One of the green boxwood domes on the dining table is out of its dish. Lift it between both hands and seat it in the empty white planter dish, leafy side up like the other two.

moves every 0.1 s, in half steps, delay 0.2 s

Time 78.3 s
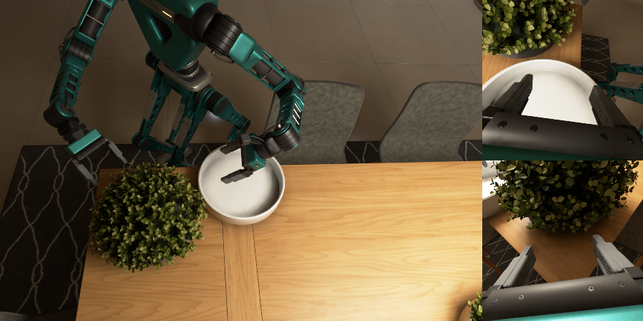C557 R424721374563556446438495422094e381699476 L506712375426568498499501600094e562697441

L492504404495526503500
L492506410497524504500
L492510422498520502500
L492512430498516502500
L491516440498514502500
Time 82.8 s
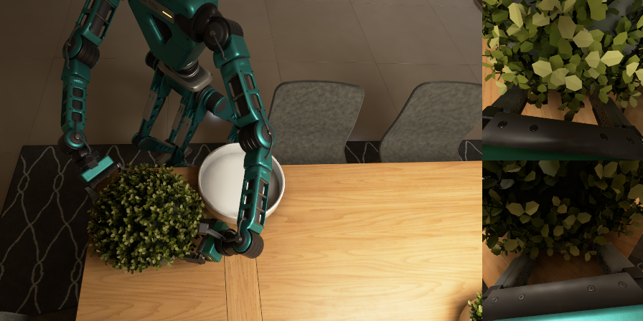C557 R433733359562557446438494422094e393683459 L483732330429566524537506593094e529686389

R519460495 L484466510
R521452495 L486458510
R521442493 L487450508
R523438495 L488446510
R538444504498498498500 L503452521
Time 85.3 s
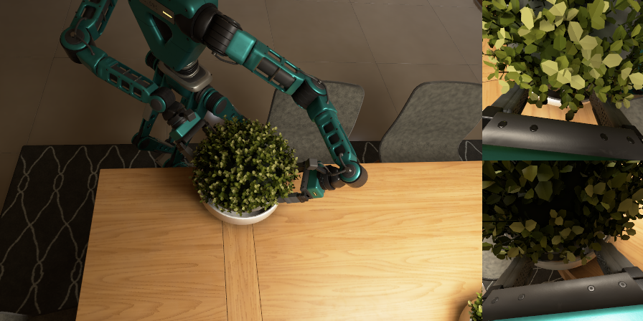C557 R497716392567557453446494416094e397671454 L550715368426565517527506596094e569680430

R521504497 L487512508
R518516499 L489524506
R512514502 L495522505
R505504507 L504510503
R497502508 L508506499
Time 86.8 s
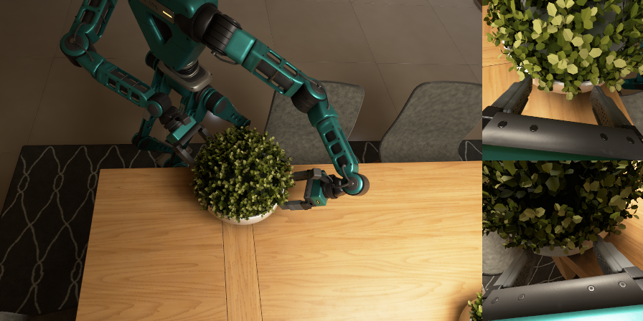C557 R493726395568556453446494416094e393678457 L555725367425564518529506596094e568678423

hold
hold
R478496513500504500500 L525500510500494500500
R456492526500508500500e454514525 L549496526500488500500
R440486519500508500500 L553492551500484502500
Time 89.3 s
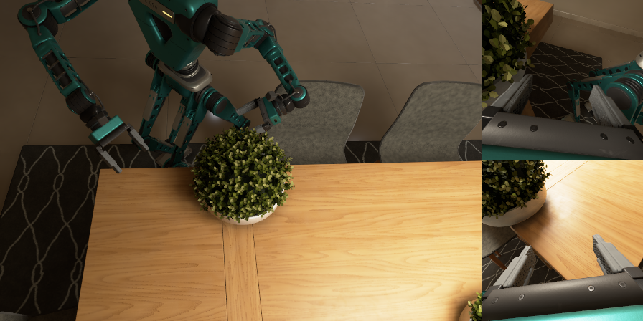C557 R440715382565556448440495420094e365667471 L518726431415550480478502598094e535690508

R494500497 L451522476502494502500e492512497
L478520470e511516483
L497512465e528514474
L506506462e531516470
R500500500 L508504459e527520468
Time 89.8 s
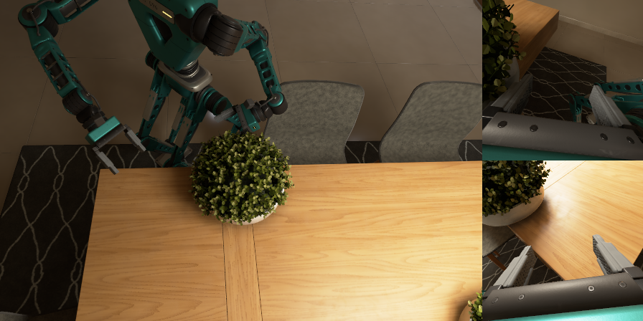C557 R438715382564556448440495420094e364668471 L503730424415547476473500596094e529693509

L510502445500496500500e528526460
L513502429500496500500
L514500421500496500500
L514498419500496500500
L514498419498496500500
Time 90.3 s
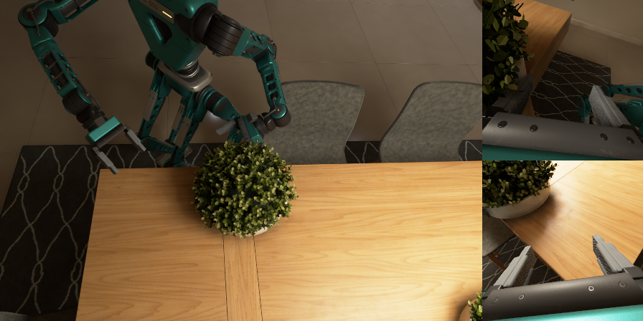C557 R438715382564556448440495420094e364668471 L505731410416547475471500596093e538699499

L516500420498494500500
L518500420500494500500
L518500420500494500500
L518500420
L518498420498496500500e527502429
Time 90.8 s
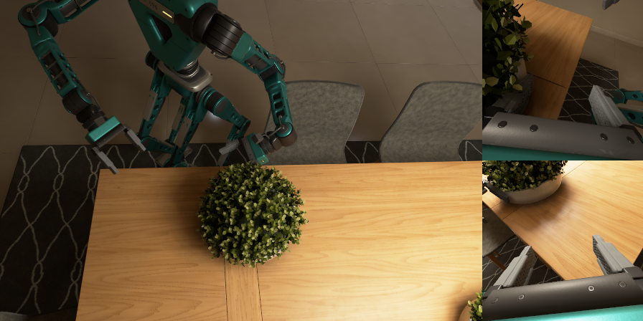C557 R438715382564556448440495420094e364668471 L510731388416547471467500595093e547707477

L519498418500494498500
L520498420500494498500
L522500420498494500500
L522500420498494500500
L522498420500494500500
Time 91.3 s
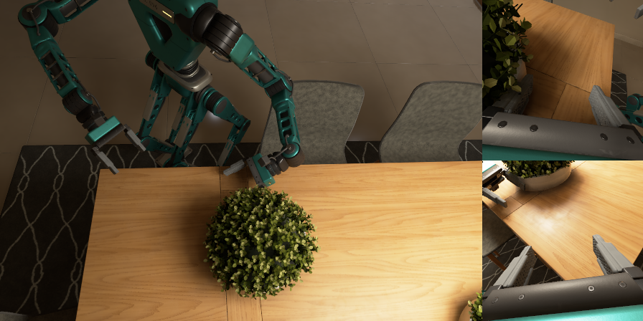C557 R438715382564556448440495420094e364668471 L514731370417547469465500594092e552707462

L523498418498494500500
L521498426498494500500
L520496438
L515496456
hold
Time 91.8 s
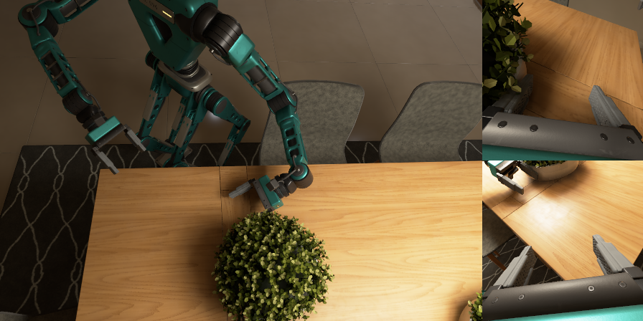C557 R438715382564556448440495420094e364668471 L519731351419547466461500592093e554706444

L503498492
hold
hold
L496494514
L486486536
L479474559
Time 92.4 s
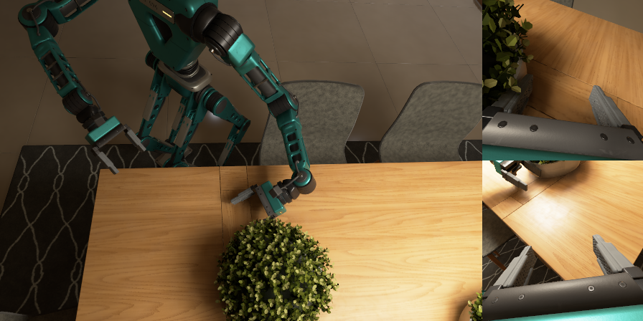C557 R438715382564556448440495420094e364668471 L520731347419547465461500592093e554705439

L475456569
L476440567500500500500
L478430561e506492552
L482432550
L486442536
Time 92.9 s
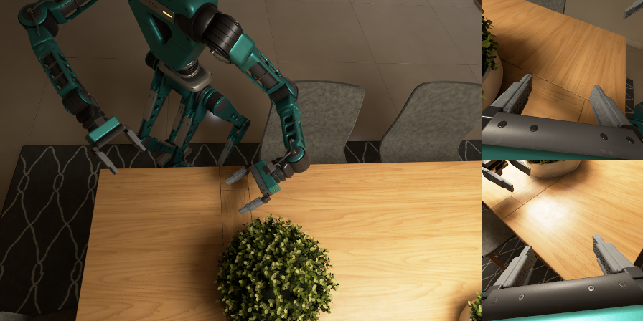C557 R438715382565556448440495420094e364668471 L515721362419547464460501592094e556705454

L490462523
L495484509
hold
hold
hold
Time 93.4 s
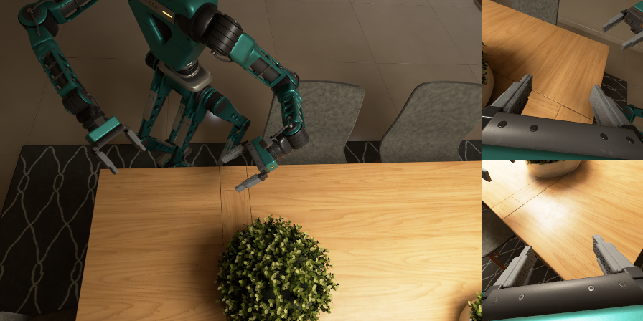C557 R438715382565556448440495420094e364668471 L511708370419547464460501592094e557703461

hold
hold
hold
hold
hold
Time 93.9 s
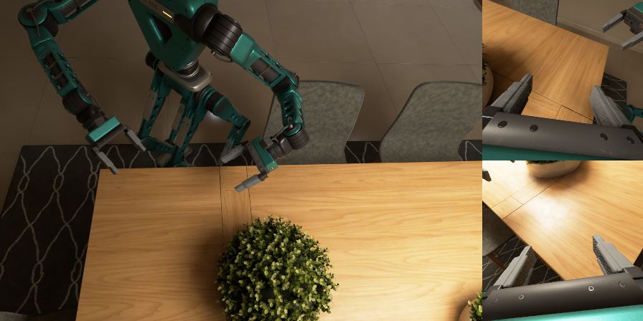C557 R438715382564556448440495420094e364668471 L511708370419547465460501592094e557703461

hold
hold
hold
hold
hold
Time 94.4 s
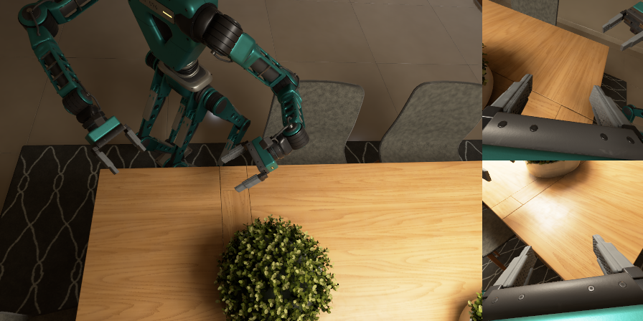C557 R438715382564556448440495420094e364668471 L511708370419547465460501592094e557703461

done
